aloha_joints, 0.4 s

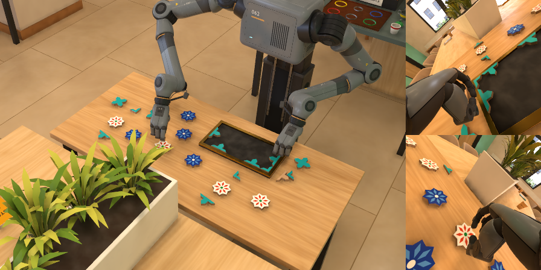R joints 34 67 -69 108 28 -35 50, 548 -203 56, 1 -1 -100, 91 41 1, 6, tips 17 30 108, 25 62 109, 6 44 75, -13 40 66. L joints -39 33 -26 136 -12 -55 39, 337 230 58, 1 0 -100, -100 -4 -1, 0, tips 17 -37 107, 24 -52 108, 6 -44 68, -13 -42 60. Torso joints 737. Base. Camera 1612 747 1364, -60 -43 -67, -60 80 3
[-0.673, 0.571, -0.446, 2.371, -0.213, -0.966, 0.680, 0.00, 0.017, -0.037, 0.107, 0.024, -0.052, 0.108, 0.006, -0.044, 0.068, -0.013, -0.042, 0.060, 0.591, 1.162, -1.212, 1.889, 0.483, -0.607, 0.879, 0.06, 0.017, 0.030, 0.108, 0.025, 0.062, 0.109, 0.006, 0.044, 0.075, -0.013, 0.040, 0.066, 0.737, 0.000, 0.000, 0.000]

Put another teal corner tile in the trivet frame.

[-0.589, 0.636, -0.270, 2.316, 0.011, -0.979, 0.652, 0.04, 0.017, -0.032, 0.108, 0.025, -0.062, 0.109, 0.006, -0.043, 0.074, -0.013, -0.041, 0.067, 0.547, 1.206, -1.131, 1.775, 0.522, -0.596, 0.962, 0.07, 0.017, 0.030, 0.108, 0.025, 0.062, 0.109, 0.006, 0.043, 0.074, -0.013, 0.040, 0.066, 0.737, 0.000, 0.000, 0.000]
